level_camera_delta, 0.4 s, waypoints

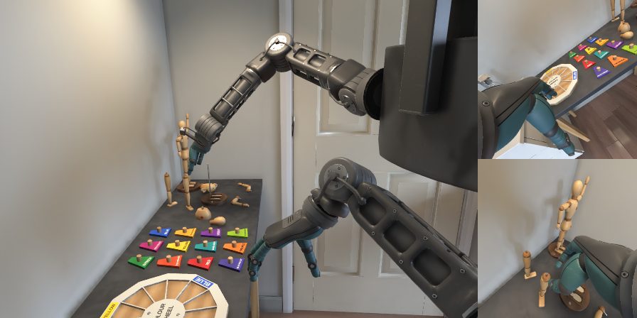R -207 367 1123, -35 94 -5, -14 0 99, 16, tips 16 25 124, 16 68 124, 7 44 74, -10 40 65. L 72 388 523, 0 100 2, 99 1 -16, 96, tips 15 12 123, 21 -106 124, 4 -106 125, -13 -107 122. Camera 524, -1 28 96, 100 5 0

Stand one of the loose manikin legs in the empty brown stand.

R497506498499498501506t499495501i499504501m500500501r500500501 L500500500
